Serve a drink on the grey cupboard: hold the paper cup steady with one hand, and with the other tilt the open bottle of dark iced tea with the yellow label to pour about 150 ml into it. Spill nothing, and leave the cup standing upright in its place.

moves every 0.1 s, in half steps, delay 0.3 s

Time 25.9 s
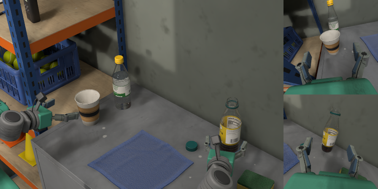C536 R552732509528514595596500472094e525720374 L422733561564526572575499434108e319689562

hold
hold
hold
hold
hold
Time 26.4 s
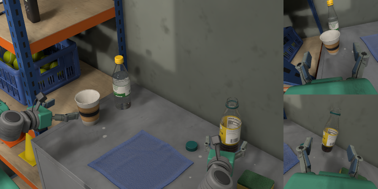C536 R552732510528514595596500472094e525720374 L422733561564526572575499434108e319689562

done
